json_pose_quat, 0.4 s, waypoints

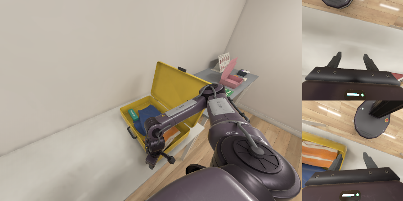R 291 -190 173, 0 0 -100, -44 90 0, 66. L 345 299 206, 26 4 -96, -14 99 0, 70. Base. Head -35 40. Camera 124 -48 806, 63 -44 -64, -57 -82 0
{"right": {"position": [0.291, -0.190, 0.173], "rotation": [0.001, 0.225, -0.974, -0.001], "gripper": 0.066}, "left": {"position": [0.345, 0.299, 0.206], "rotation": [0.133, -0.069, 0.989, 0.010], "gripper": 0.070}, "base": [0.000, 0.000, 0.000], "head": [-0.611, 0.698]}

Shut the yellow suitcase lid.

{"right": {"position": [0.300, -0.206, 0.198], "rotation": [-0.023, 0.282, -0.959, 0.001]}}
